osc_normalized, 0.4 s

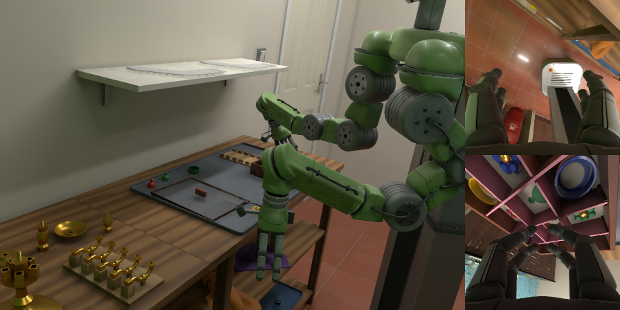R 233 -601 85, -51 -1 -86, 34 -92 -20, 17, tips 18 -16 147, 18 16 147, -18 15 147, -18 -15 147. L 362 217 86, 0 0 -100, 0 -100 0, 126, tips 18 74 147, 18 -74 147, -18 -74 147, -18 74 147. Base. Camera 470 1127 657, 1 -95 -33, -99 -4 11

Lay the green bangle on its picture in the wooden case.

[0.522, 0.133, -0.003, -0.066, -0.016, 0.453, 0.77, 0.000, 0.006, 0.001, 0.000, 0.000, 0.000, 0.000, 0.000, 0.000, 0.000, 0.000, 0.000, 0.003, 0.000, -0.001, 0.000, 0.000, 0.000, -1.00, 0.000, 0.000, 0.000, 0.000, 0.000, 0.000, 0.000, 0.000, 0.000, 0.000, 0.000, 0.000, 0.000, 0.000, 0.000]
